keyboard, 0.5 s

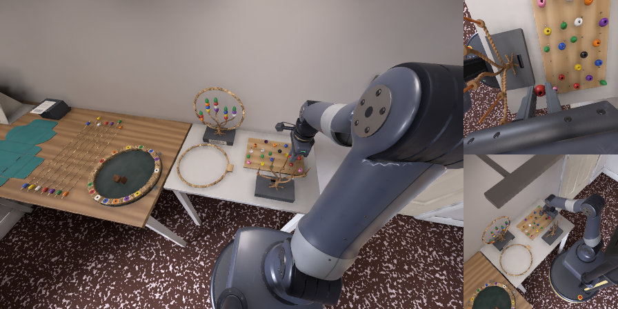R 248 550 394, 0 100 0, 9 0 100, 19. Base. Camera 714, 0 81 59, 100 0 0

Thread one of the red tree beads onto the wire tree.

> a9 r71 s66 e18 x10
